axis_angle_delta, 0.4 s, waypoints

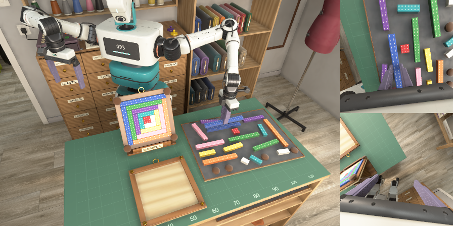R 424 -117 344, 0 0 -100, 0 -100 0, 128. L 128 577 79, -1 1 -100, 80 60 0, 23. Base. Camera 1058 623 939, -69 -27 -68, -36 93 0

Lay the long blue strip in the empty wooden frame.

right position: 0.0 0.0 0.0
left position: 13.1 -7.9 0.0; rotation: -0.32 -0.55 0.77 1.1; gripper: 0.0
base: 0.0 0.0 0.0
